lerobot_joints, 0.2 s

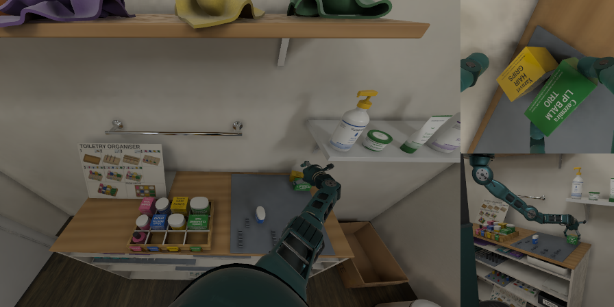R joints 38 46 41 67 -45 105, 681 -308 84, 53 5 -85, -84 -8 -53, 99, tips 0 -64 153, 48 28 153, -48 27 153. Torso joints 646. Base. Head 8 44. Camera 112 11 765, 71 10 -69, 14 -99 0
{"j1.pos": 37.7, "j2.pos": 46.1, "j3.pos": 41.3, "j4.pos": 67.0, "j5.pos": -44.8, "j6.pos": 104.9, "grip.pos": 67, "thumb_x.pos": 0.0, "thumb_y.pos": -63.9, "thumb_z.pos": 152.8, "index_x.pos": 47.9, "index_y.pos": 27.6, "index_z.pos": 152.8, "middle_x.pos": -47.5, "middle_y.pos": 27.4, "middle_z.pos": 152.7, "t1.pos": 645.7, "forward.pos": 0.0, "left.pos": 0.0, "turn_left.pos": 0.0, "pan.pos": 8.0, "tilt.pos": 43.9}

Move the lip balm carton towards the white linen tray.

{"j1.pos": 37.8, "j2.pos": 45.0, "j3.pos": 48.6, "j4.pos": 61.7, "j5.pos": -47.6, "j6.pos": 112.6, "grip.pos": 57, "thumb_x.pos": 0.0, "thumb_y.pos": -63.7, "thumb_z.pos": 152.8, "index_x.pos": 32.6, "index_y.pos": 19.1, "index_z.pos": 151.7, "middle_x.pos": -32.4, "middle_y.pos": 18.9, "middle_z.pos": 151.6, "t1.pos": 645.7, "forward.pos": 0.0, "left.pos": 0.0, "turn_left.pos": 0.0, "pan.pos": 8.0, "tilt.pos": 43.9}
